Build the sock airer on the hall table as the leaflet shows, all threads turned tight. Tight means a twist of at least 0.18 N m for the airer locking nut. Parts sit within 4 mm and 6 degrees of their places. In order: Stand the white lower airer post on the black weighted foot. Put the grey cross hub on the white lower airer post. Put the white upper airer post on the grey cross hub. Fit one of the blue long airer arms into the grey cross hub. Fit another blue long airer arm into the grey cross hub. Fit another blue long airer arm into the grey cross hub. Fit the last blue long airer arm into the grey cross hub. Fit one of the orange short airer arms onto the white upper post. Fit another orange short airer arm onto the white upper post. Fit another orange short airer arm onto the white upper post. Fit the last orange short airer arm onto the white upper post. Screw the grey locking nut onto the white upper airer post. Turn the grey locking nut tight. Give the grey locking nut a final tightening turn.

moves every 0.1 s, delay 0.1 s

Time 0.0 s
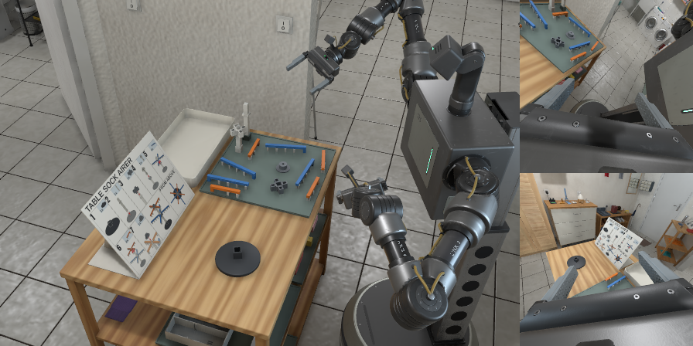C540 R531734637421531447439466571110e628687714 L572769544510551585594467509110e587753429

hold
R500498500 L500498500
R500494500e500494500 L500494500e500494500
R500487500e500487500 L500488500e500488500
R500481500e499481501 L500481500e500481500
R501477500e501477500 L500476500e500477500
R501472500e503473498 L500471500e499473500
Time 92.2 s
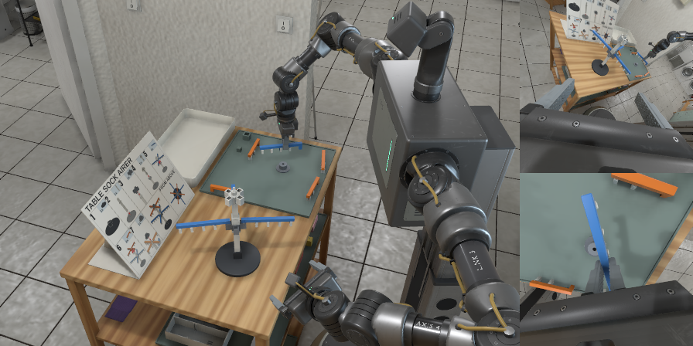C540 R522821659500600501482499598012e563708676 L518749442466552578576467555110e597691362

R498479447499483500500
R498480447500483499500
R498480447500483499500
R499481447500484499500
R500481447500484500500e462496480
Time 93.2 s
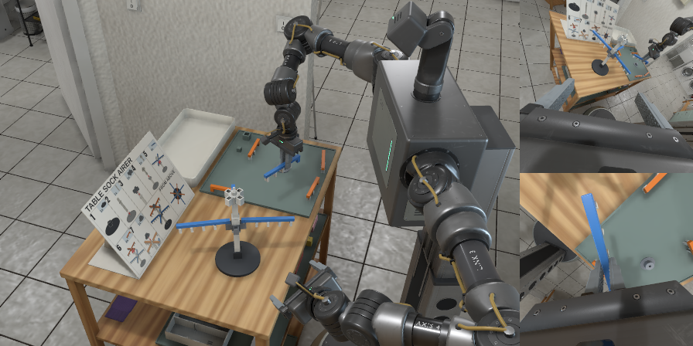C540 R521800606500600500430500571012e532704659 L518749442466552578576467555110e597691362

R497483447500484500500e455489450
R496483446500483500500e455479443
R495484446500483499500e460479440
R493485448500484500500e468481441
R491487447500485500500
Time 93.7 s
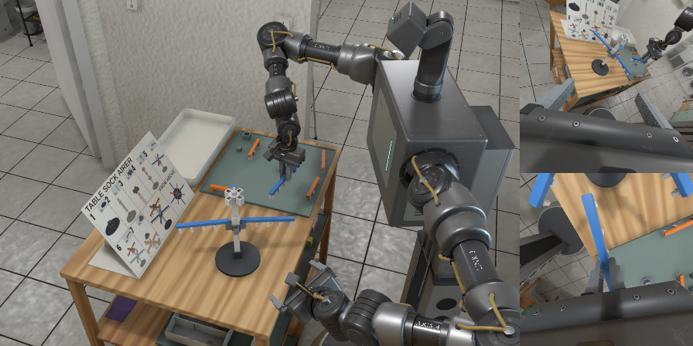C540 R519792579500600500412500548012e509697632 L518750442466552578576467555110e597691362

R490489448499485500500
R488491449499484500500
R485491449500484500500
R483493450500485500500
R481496451500486500500
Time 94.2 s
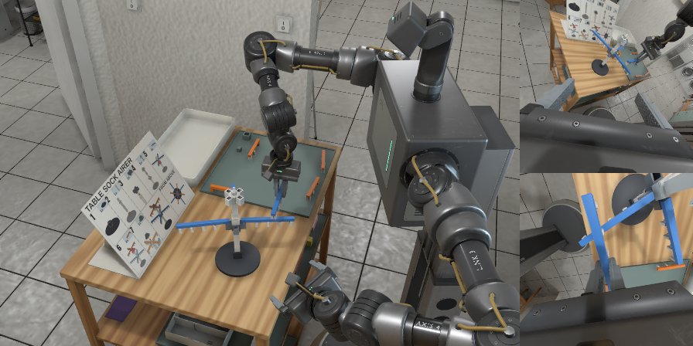C540 R514786553500600500403500523012e499692605 L518749442466552578576467555110e597691362

R478498452499487500500e496496458
R476500454499487500500
R474502458499488501500
R476505464500490501500
R480505473500492501500
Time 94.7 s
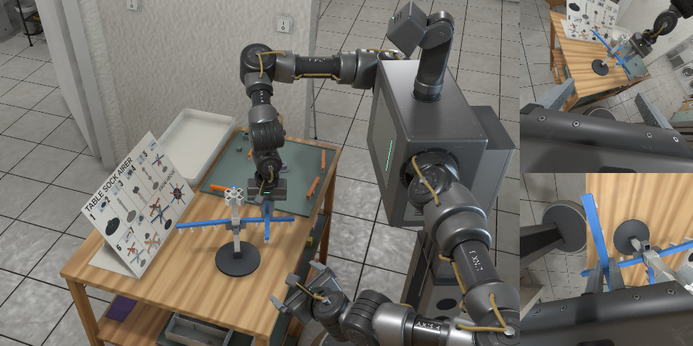C540 R503786529501600500400501500012e498691584 L518749442466552578576467555110e597691362

R487503484500495500500
R494501493
hold
R500500501499500501500
hold
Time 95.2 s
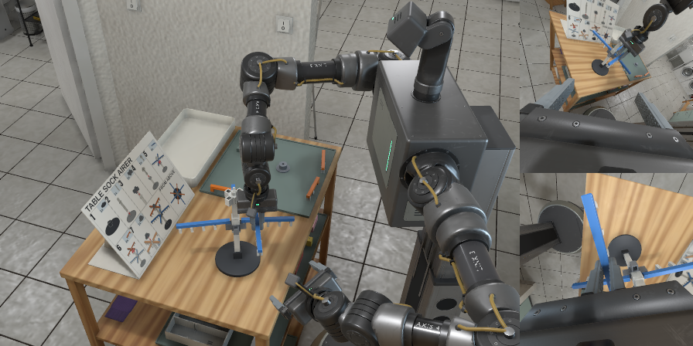C540 R497787521500600500400500492012e498692576 L518749442466552578576467555110e597691362

R500500500
hold
hold
R495501500
R488501500
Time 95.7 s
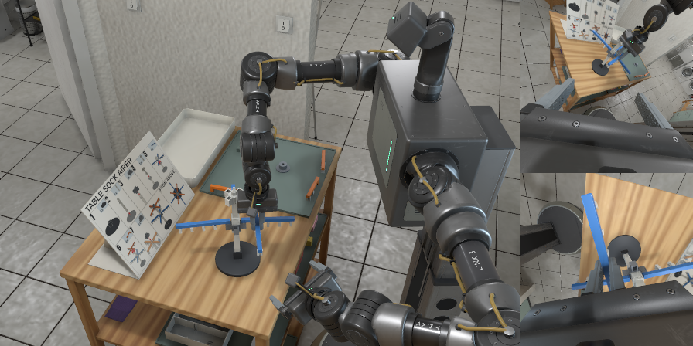C540 R497787521500600500400500492012e498692576 L518749442466552578576467555110e597691362

R478503500499500499500
R470505499498500499500
R469510499498500500500
R474513499498500501500
R484514499
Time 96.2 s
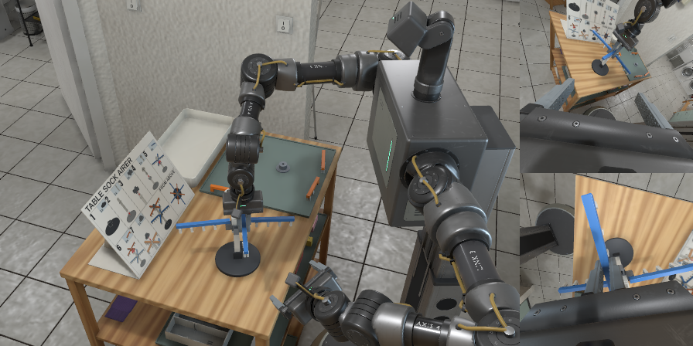C540 R486789520501600498400501492012e498694575 L518749442466552578576467555110e597691362

R493513500
R499511500
R500508500
R500506500
R500507500
